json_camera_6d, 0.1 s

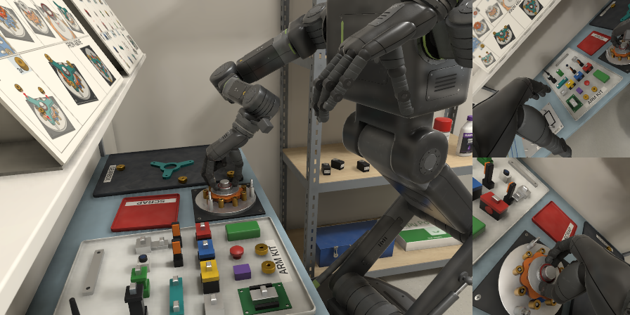R -31 65 906, 4 92 38, -98 12 -17, 34, tips 15 21 124, 24 70 125, 7 70 125, -10 42 58, -22 41 53. L 177 -68 499, 5 92 38, 100 -3 -4, 96, tips 15 12 123, 21 -106 124, 4 -106 125, -13 -107 122, -28 -104 102. Base. Camera 1185, -4 -93 -38
{"right": {"position": [-0.031, 0.065, 0.906], "rotation": [0.205, 0.366, -0.908, -0.978, 0.116, -0.175], "gripper": 0.034, "thumb": [0.015, 0.021, 0.124], "index": [0.024, 0.070, 0.125], "middle": [0.007, 0.070, 0.125], "ring": [-0.010, 0.042, 0.058], "little": [-0.022, 0.041, 0.053]}, "left": {"position": [0.177, -0.068, 0.499], "rotation": [0.027, -0.380, 0.925, 0.998, -0.035, -0.044], "gripper": 0.096, "thumb": [0.015, 0.012, 0.123], "index": [0.021, -0.106, 0.124], "middle": [0.004, -0.106, 0.125], "ring": [-0.013, -0.107, 0.122], "little": [-0.028, -0.104, 0.102]}, "base": [0.000, 0.000, 0.000]}

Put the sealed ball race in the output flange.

{"right": {"position": [-0.030, 0.064, 0.905], "rotation": [0.206, 0.365, -0.908, -0.978, 0.115, -0.175], "gripper": 0.020, "thumb": [0.015, 0.022, 0.124], "index": [0.024, 0.069, 0.125], "middle": [0.007, 0.069, 0.125], "ring": [-0.011, 0.042, 0.058], "little": [-0.021, 0.041, 0.053]}, "left": {"position": [0.177, -0.068, 0.499], "rotation": [0.027, -0.379, 0.925, 0.998, -0.035, -0.044], "gripper": 0.096, "thumb": [0.015, 0.012, 0.123], "index": [0.021, -0.106, 0.124], "middle": [0.004, -0.106, 0.125], "ring": [-0.013, -0.107, 0.122], "little": [-0.028, -0.104, 0.102]}, "base": [0.000, 0.000, 0.000]}
